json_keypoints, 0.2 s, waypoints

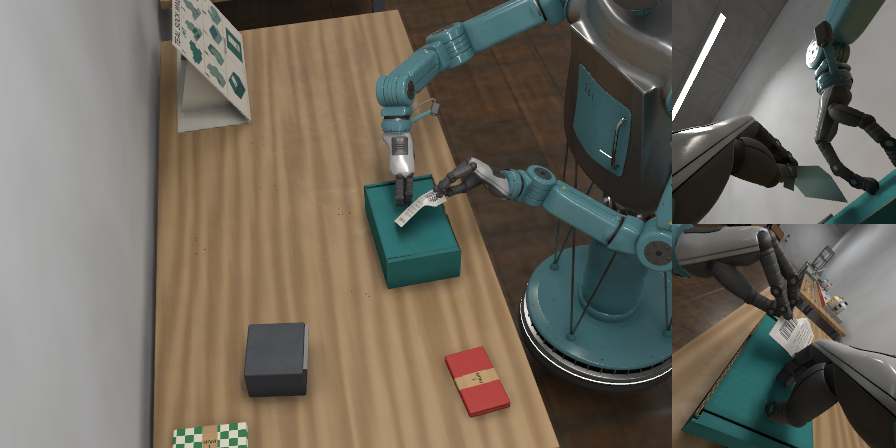R 595 -36 876, 1 1 -100, 38 93 1, 31, tips 15 24 124, 21 69 125, 4 70 125. L 551 51 940, 97 -2 -25, -25 1 -97, 0, tips 14 -41 125, 22 -47 125, 5 -48 124. Base. Camera 1107 1190 2119, -19 -68 -71, -94 34 -7
{"right": {"points": [593.9, -37.0, 996.0, 585.3, -59.9, 875.7, 604.7, -12.5, 876.2], "thumb": [15.2, 23.5, 124.2], "index": [21.1, 69.5, 125.3], "middle": [4.0, 69.9, 125.1]}, "left": {"points": [435.4, 53.7, 970.1, 548.9, 51.4, 929.8, 554.0, 51.2, 949.2], "thumb": [14.4, -41.0, 124.6], "index": [22.3, -47.5, 124.8], "middle": [4.8, -48.2, 124.4]}, "base": [0.0, 0.0, 0.000]}

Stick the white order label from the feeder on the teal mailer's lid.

{"right": {"points": [595.1, -38.8, 985.3, 585.4, -62.2, 865.2, 604.8, -15.2, 865.3], "thumb": [13.9, 23.7, 124.3], "index": [21.1, 69.0, 125.3], "middle": [4.0, 70.5, 125.3]}, "left": {"points": [438.1, 53.1, 975.1, 551.5, 50.8, 934.6, 556.7, 50.7, 954.0], "thumb": [18.4, -61.0, 116.6], "index": [19.6, -36.3, 120.0], "middle": [4.9, -44.1, 122.2]}, "base": [0.1, 0.1, 0.000]}
